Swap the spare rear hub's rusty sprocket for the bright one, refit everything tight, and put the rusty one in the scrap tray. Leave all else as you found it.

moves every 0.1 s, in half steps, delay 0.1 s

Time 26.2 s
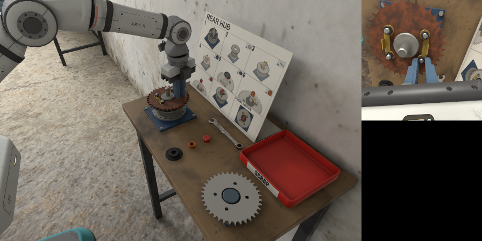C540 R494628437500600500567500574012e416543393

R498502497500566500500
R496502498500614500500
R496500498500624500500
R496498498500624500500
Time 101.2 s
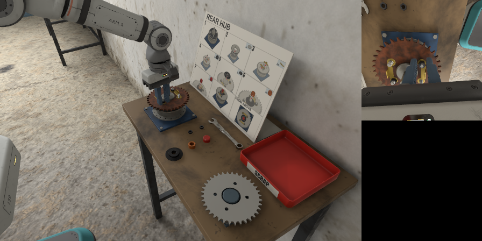C540 R479628429500600500408500461018e407529387

R496498501500608500491
R498498501500526500500
R501500502500436500500
R504500499500386500500
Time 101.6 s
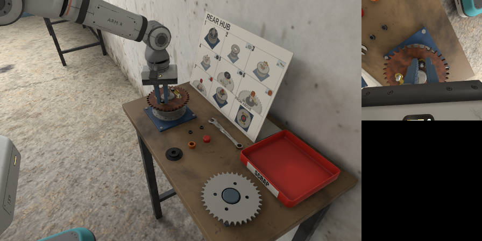C540 R479628429500600500400500492014e406529387

R504500502500376500500
R504500502500376500500
R502500503500376500497
R502500503500376500497
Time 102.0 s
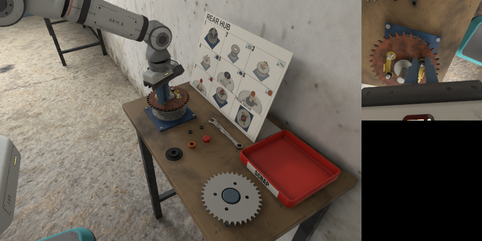C540 R480628430500600500442500418012e407529388

R501500504500376500497
R501500504500376500500
R500500503500392500506
R500500500500474500500
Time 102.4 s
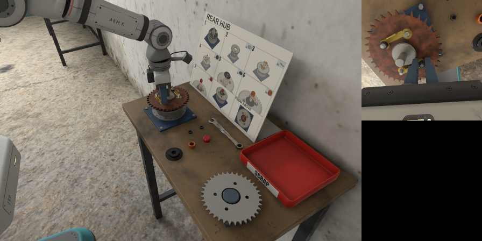C540 R480628431500600500534500406012e407530388

R500500497500564500500
R501500494500614500500
R499500496500624500500
R498500497500624500500
